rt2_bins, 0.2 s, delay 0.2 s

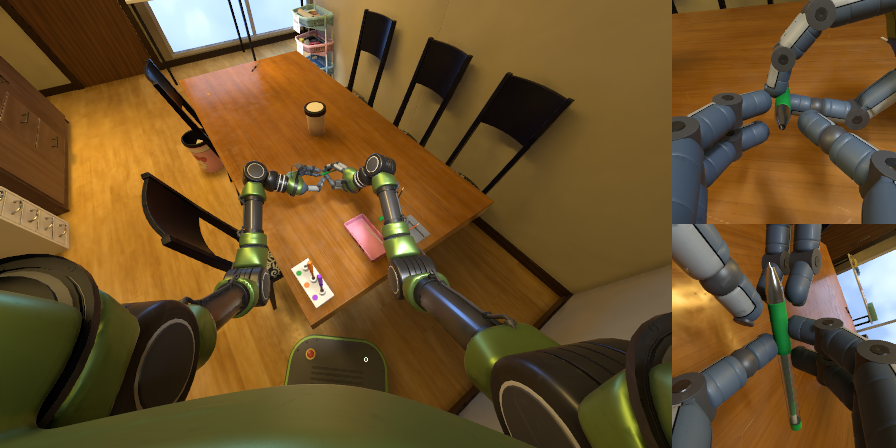R 730 94 123, 53 80 -28, 47 -1 88, 5, tips 0 -12 145, 12 10 146, -12 10 146. L 704 125 128, 71 -61 -35, -70 -68 -22, 18, tips 0 18 145, 12 -17 147, -12 -17 147. Base. Camera 105 7 741, 54 5 -84, 9 -100 0

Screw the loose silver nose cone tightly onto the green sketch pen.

0 128 128 128 128 128 128 255 128 128 128 128 128 128 128 128 128 128 127 129 81 174 147 218 128 128 128 128 128 128 128 128 128 128 128 128
